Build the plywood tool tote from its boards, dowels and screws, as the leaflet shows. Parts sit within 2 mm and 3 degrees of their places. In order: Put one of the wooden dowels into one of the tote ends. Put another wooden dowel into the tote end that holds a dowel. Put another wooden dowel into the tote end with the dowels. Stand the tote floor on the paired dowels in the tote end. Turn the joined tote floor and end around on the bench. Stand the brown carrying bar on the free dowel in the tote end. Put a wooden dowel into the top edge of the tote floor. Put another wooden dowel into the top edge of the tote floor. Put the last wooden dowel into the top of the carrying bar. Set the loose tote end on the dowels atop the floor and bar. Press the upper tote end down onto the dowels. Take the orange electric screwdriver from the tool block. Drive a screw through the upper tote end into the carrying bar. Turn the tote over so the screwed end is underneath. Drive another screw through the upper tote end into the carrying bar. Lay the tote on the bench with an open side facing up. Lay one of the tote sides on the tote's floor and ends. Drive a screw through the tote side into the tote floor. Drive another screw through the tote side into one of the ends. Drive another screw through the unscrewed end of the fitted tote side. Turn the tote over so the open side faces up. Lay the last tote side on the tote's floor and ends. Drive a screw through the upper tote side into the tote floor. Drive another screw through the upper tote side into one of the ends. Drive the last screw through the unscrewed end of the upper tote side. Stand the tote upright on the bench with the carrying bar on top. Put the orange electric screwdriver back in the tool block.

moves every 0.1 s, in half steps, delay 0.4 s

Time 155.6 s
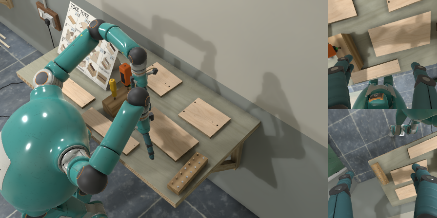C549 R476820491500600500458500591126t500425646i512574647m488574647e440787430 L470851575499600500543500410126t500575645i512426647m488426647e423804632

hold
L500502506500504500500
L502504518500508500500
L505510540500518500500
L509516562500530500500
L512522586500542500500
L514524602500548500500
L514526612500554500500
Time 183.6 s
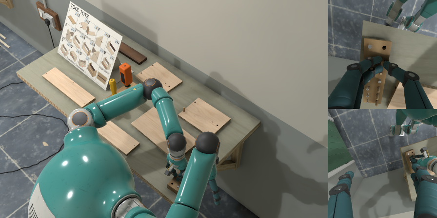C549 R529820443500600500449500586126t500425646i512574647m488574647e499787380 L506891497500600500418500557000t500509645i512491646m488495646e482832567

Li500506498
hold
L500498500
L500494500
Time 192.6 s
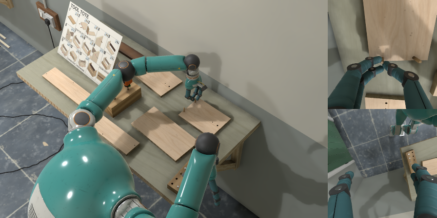C549 R529820443500600500449500586126t500425646i512574647m488574647e499787379 L529892607506600500424505435000t500509645i512491647m488497645e451835599

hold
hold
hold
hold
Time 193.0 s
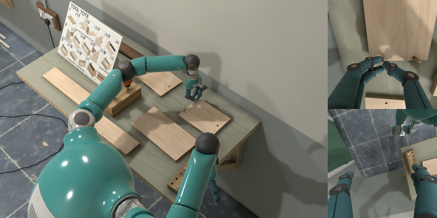C549 R529820443500600500449500586126t500425646i512574647m488574647e499787380 L529892607506600500424505435000t500509645i512491647m488497645e451835599

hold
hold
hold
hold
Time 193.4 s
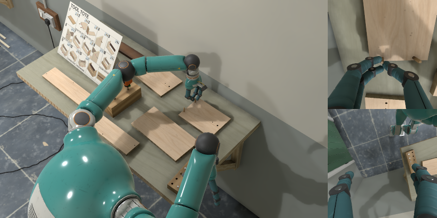C549 R529820443500600500449500586126t500425646i512574647m488574647e499787380 L529892607506600500424505435000t500509645i512491647m488497645e451835599

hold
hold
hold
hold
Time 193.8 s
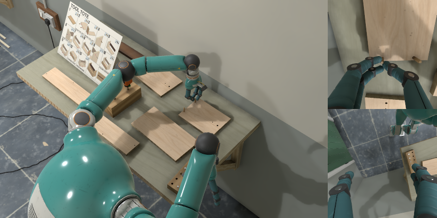C549 R529820443500600500449500586126t500425646i512574647m488574647e499787380 L529892607506600500424505435000t500509645i512491647m488497645e451835599

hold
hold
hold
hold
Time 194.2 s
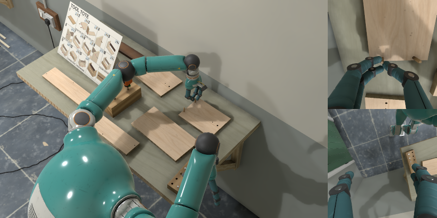C549 R529820443500600500449500586126t500425646i512574647m488574647e499787379 L529892607506600500424505435000t500509645i512491647m488497645e451835599

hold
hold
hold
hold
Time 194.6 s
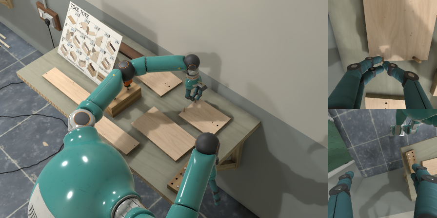C549 R529820443500600500449500586126t500425646i512574647m488574647e499787379 L529892607506600500424505435000t500509645i512491647m488497645e451835599

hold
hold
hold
L498510502
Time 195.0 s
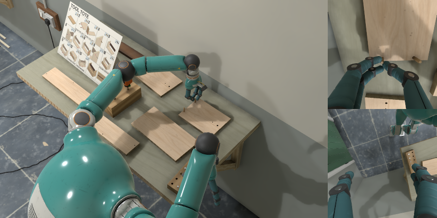C549 R529820443500600500449500586126t500425646i512574647m488574647e499787379 L529892607506600500424505435000t500509645i512491647m488497645e451835599

L498512502
hold
L498514502
hold
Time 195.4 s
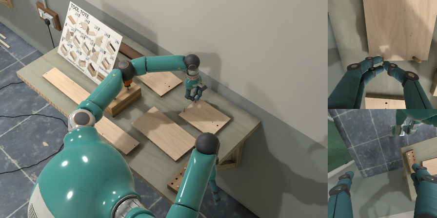C549 R529820443500600500449500586126t500425646i512574647m488574647e499787379 L529892607506600500424505435000t500509645i512491647m488497645e451835599

Lt500498499i500506497
hold
hold
hold
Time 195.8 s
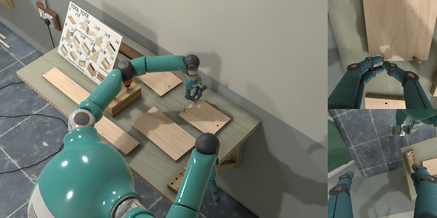C549 R529820443500600500449500586126t500425646i512574647m488574647e499787379 L528892607506600500424505435000t500508645i512491647m488497645e451836599

hold
hold
hold
hold
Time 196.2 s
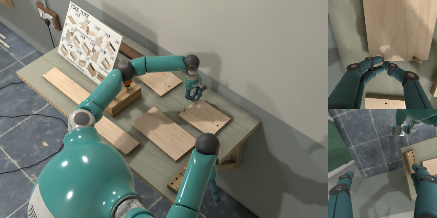C549 R529820443500600500449500586126t500425646i512574647m488574647e499787379 L528892607506600500424505435000t500509645i512491646m488497645e451836599

hold
hold
hold
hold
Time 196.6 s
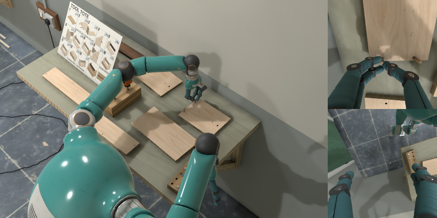C549 R529820443500600500449500586126t500425646i512574647m488574647e499787379 L528892607506600500424505435000t500509645i512491646m488497645e451836599

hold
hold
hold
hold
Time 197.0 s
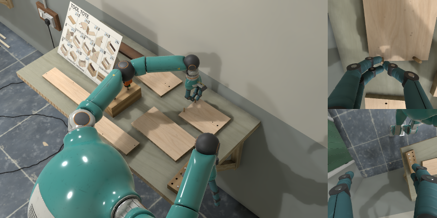C549 R529820443500600500449500586126t500425646i512574647m488574647e499787379 L528892607506600500424505435000t500509645i512491646m488497645e451836599

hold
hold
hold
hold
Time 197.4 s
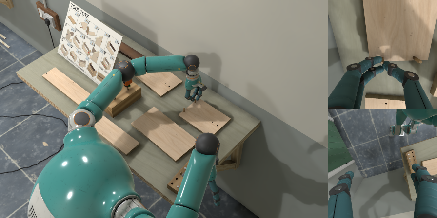C549 R529820443500600500449500586126t500425646i512574647m488574647e499787379 L528892607506600500424505435000t500509645i512491646m488497645e451836599

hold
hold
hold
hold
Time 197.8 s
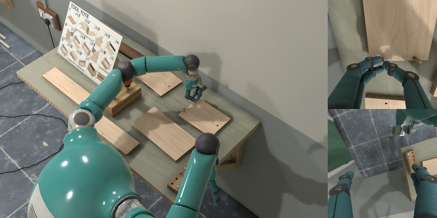C549 R529820443500600500449500586126t500425646i512574647m488574647e499787379 L528892607506600500424505435000t500509645i512491646m488497645e451836599

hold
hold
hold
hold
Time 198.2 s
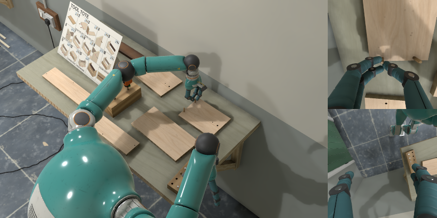C549 R529820443500600500449500586126t500425646i512574647m488574647e499787379 L528892607506600500424505435000t500509645i512491646m488497645e451836599

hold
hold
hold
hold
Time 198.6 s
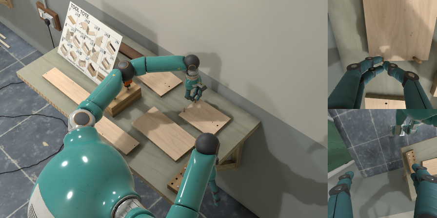C549 R529820443500600500449500586126t500425646i512574647m488574647e499787379 L528892607506600500424505435000t500509645i512491646m488497645e451836599

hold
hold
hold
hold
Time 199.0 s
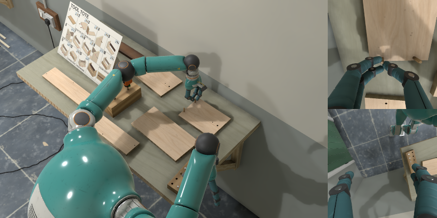C549 R529820443500600500449500586126t500425646i512574647m488574647e499787379 L528892607506600500424505435000t500509645i512491646m488497645e451836599

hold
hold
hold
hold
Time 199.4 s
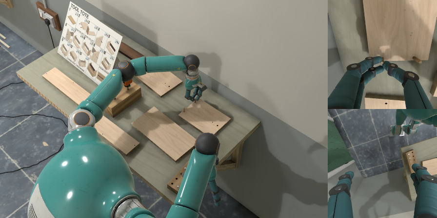C549 R529820443500600500449500586126t500425646i512574647m488574647e499787379 L528892607506600500424505435000t500509645i512491646m488497645e451836599

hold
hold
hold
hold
